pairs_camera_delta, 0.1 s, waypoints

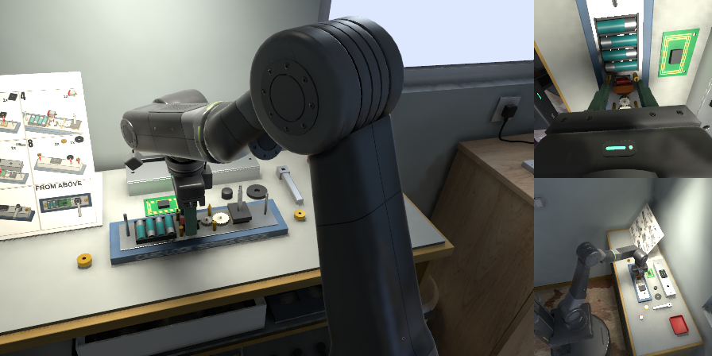R -152 80 801, -7 81 58, -31 -57 76, 50. Base. Camera 587, 7 -81 -58

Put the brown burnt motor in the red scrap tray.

position x=+0 y=+0 z=+0 rotation rx=-0.5 ry=+0.3 rz=-0.3 grip=-40 | base forward=+0 left=+0 turn_left=+0.0
